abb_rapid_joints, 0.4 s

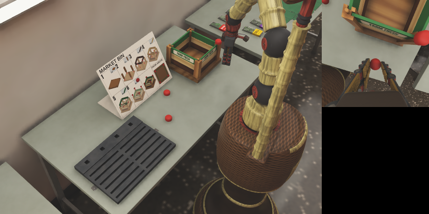R joints 50 9 38 99 -1 34 -62, 350 -386 967, 0 -1 -100, 21 -98 1, 35. Torso joints 290. Base. Camera -118 1140 2306, 34 -57 -75, -86 -50 0
MoveAbsJ [50.2,9.4,37.5,98.8,-0.8,33.8,-61.6], vmax, fine, tool0;
g_MoveTo 35.1;
Set_torso [290.0];
Set_base [0.0,0.0,0.0];

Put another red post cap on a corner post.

MoveAbsJ [40.2,7.8,33.8,97.0,0.0,41.1,-48.9], vmax, fine, tool0;
g_MoveTo 23.9;
